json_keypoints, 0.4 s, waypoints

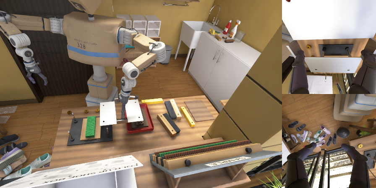R 336 -304 986, 0 0 -100, -5 100 0, 69, tips 0 -43 146, 0 43 146. L 402 314 951, 5 -19 -98, 93 36 -3, 126, tips 0 92 134, 0 -80 146. Base. Camera 1018 504 1689, -73 -8 -68, -18 98 8
{"right": {"points": [336.0, -303.8, 1105.6, 338.5, -348.6, 985.7, 333.6, -259.5, 985.4], "thumb": [0.0, -43.2, 145.6], "index": [0.0, 42.6, 146.4]}, "left": {"points": [396.1, 337.4, 1068.9, 469.6, 340.7, 949.2, 333.4, 287.9, 953.3], "thumb": [0.0, 91.7, 134.1], "index": [0.0, -79.5, 145.6]}, "base": [0.0, 0.0, 0.000]}

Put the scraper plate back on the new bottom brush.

{"right": {"points": [335.6, -304.7, 1105.5, 338.2, -349.7, 985.6, 333.3, -260.0, 985.4], "thumb": [0.0, -44.0, 145.6], "index": [0.0, 42.9, 146.4]}, "left": {"points": [445.9, 251.1, 1071.6, 518.4, 251.7, 951.3, 381.2, 202.0, 957.0], "thumb": [0.0, 108.6, 120.1], "index": [0.0, -105.0, 117.9]}}
